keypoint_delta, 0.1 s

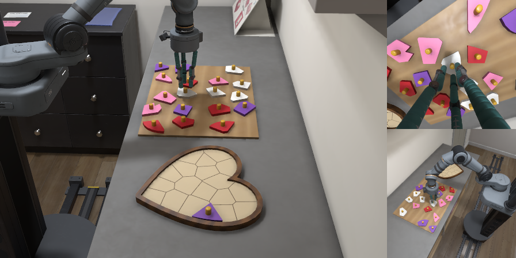R -33 761 1426, 0 100 0, -20 0 98, 27. Base. Camera 1622, 0 56 83, 100 0 0

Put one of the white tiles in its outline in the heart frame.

R499501501501500502500500502
